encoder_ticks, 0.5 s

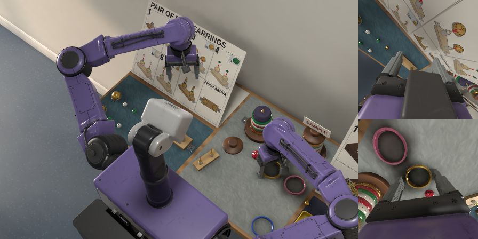R joints 112 35 67 111 -50 -89 35, 444 -91 26, 0 0 -100, -89 46 0, 80. L joints 134 65 62 107 -29 -119 122, 461 310 167, 0 0 -100, 68 -73 0, 80. Torso joints 667. Base. Camera -253 -454 1445, 37 42 -83, 68 -73 -7
3317,2441,2816,3308,1477,1031,2441,80,3577,2783,2749,3266,1720,689,3441,80,667,0,0,2048

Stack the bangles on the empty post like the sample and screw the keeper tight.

3292,2442,2820,3309,1451,1036,2445,80,3577,2783,2749,3266,1720,689,3440,80,668,0,0,2048
